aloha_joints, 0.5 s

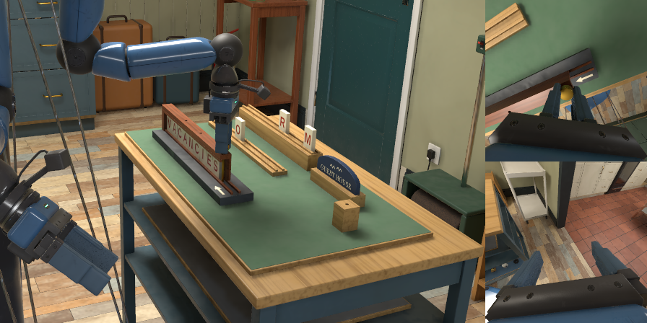R joints 60 -11 111 50 -80 91, 402 -439 223, 80 12 -58, 34 -90 28, 94. L joints 20 -14 113 0 -99 167, 332 304 125, 0 0 -100, 11 -99 1, 24. Torso joints 811. Base. Camera 793 -1176 720, -25 89 -38, 96 29 4
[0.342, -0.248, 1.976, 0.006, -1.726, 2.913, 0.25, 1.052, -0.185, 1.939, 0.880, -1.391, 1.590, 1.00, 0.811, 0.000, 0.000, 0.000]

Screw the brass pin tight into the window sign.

[0.340, -0.246, 1.975, 0.005, -1.729, 2.199, 0.00, 1.052, -0.184, 1.938, 0.881, -1.391, 1.590, 1.00, 0.811, 0.000, 0.000, 0.000]
